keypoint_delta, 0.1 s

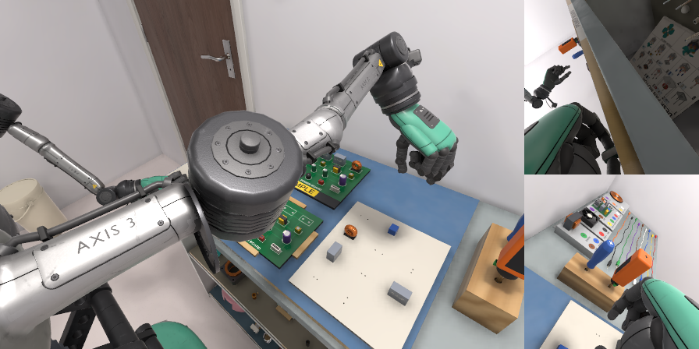R 258 342 375, 0 100 0, 71 0 -70, 21, tips 15 21 124, 15 71 125, 7 44 74, -10 40 66, -21 39 59. L -271 507 606, 59 14 80, -81 5 59, 3, tips 17 -33 107, 18 -57 109, 7 -44 67, -10 -41 60, -21 -40 54. Base. Camera 551, -6 64 76, 100 10 0

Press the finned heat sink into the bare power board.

R500500500497501503503501497t500500500i500500500m500500500r500500500l500500500 L500504500504501498497501503t501494498i501505497m500500500r500500500l501500500 B500500500
